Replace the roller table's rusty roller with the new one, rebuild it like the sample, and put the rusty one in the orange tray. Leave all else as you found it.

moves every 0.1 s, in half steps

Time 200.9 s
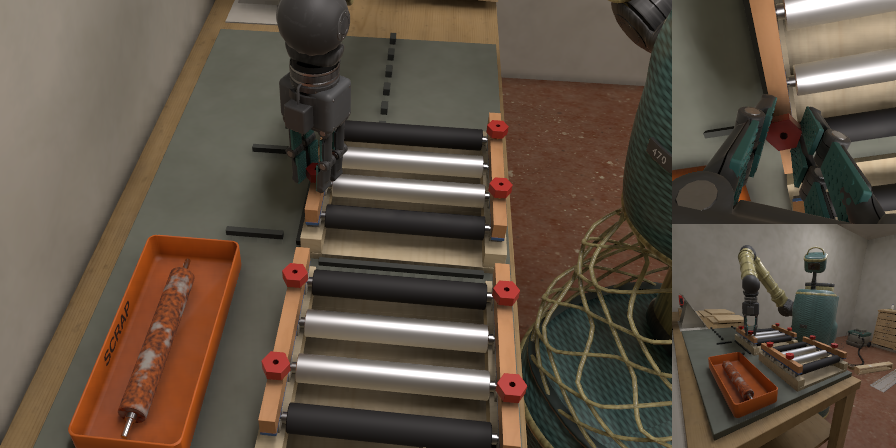C544 R494677457500600500578500438027e544565553

R500500497502610499500
R500500497502610499500e546458443
R502500499500610500500
R502500499500608500500
R502500499500608500500e552464431
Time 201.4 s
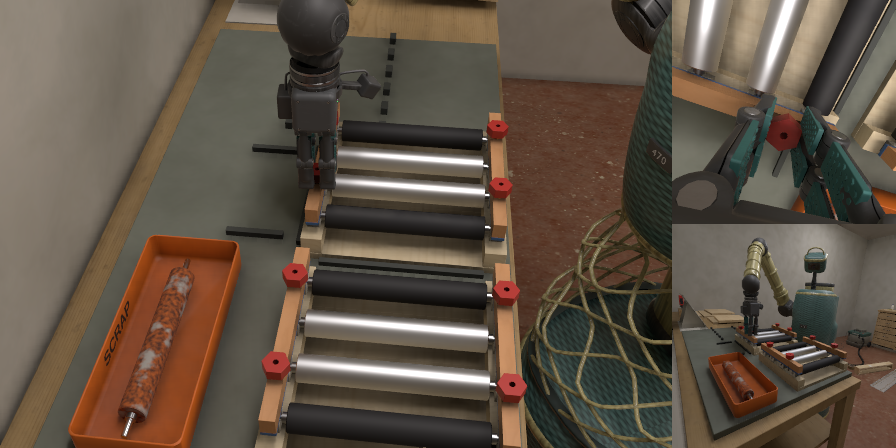C544 R494677457500600500486500401027e557553537

R500500500500610500500
R500500500502610499500
R500500500502610499500e552478421
R501500502502608499500
R501500502502608499500
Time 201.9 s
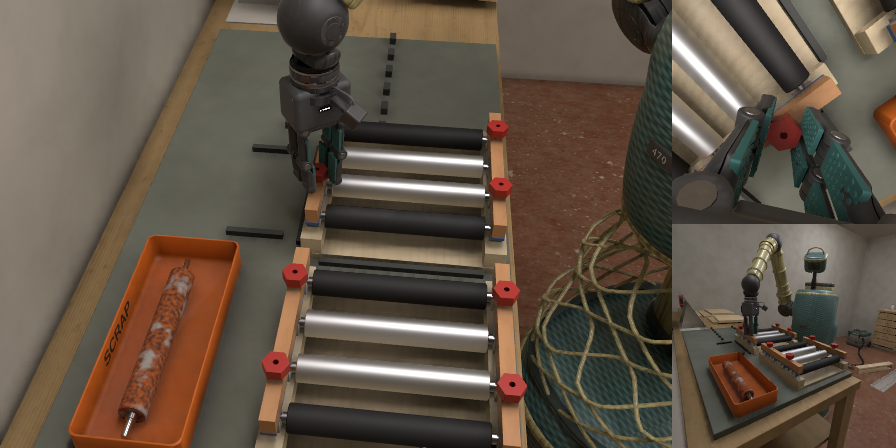C544 R494676457500600499407500462027e571547517

R501500502502606499500e555496415
R501500502503572500500
R502500503503528500500
hold
hold
